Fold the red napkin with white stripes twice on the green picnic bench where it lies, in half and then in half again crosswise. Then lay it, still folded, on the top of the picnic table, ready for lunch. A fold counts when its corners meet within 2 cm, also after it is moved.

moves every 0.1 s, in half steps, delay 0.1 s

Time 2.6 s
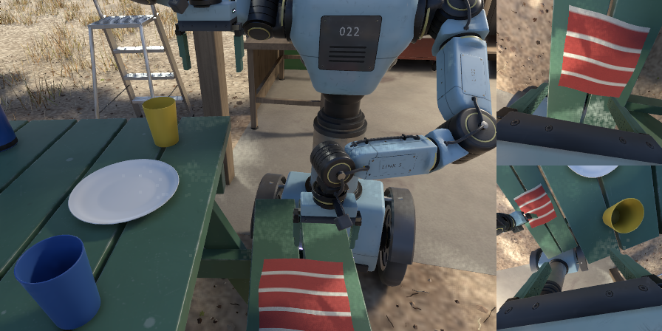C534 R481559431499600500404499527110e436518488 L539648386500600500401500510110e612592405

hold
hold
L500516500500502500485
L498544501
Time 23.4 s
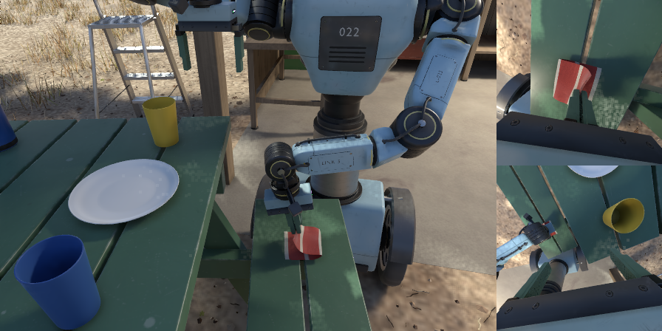C534 R481559431499600500404499527110e436518488 L525661410520598499402521508002e587594417

L474534502
L485524501
hold
hold
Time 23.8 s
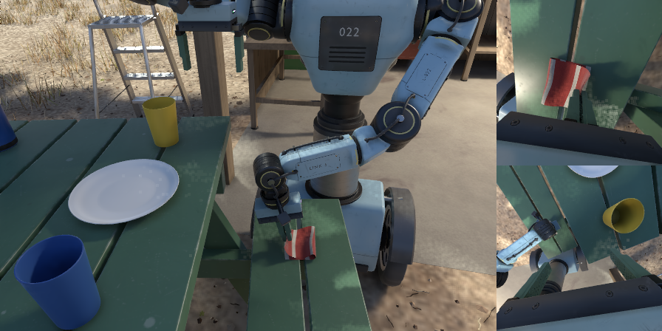C534 R481559431499600500404499527110e436518488 L521666410520598499402520508002e581594422

L500500500499500498500
hold
L502494499
L508488498499500498500
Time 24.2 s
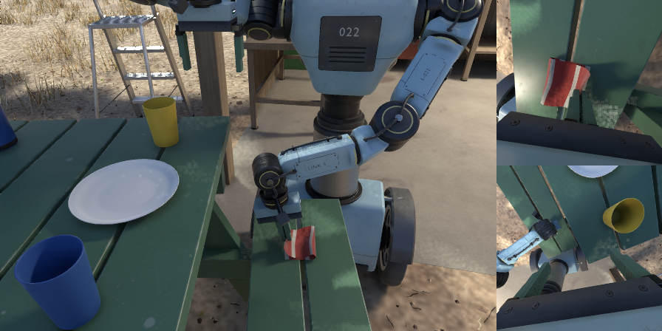C534 R481559431499600500404499527110e436518488 L521666410521598498403521508002e581593422

L513488498499500494500
L517492498500500491500
L515496499501500493500
L513504500499500494500
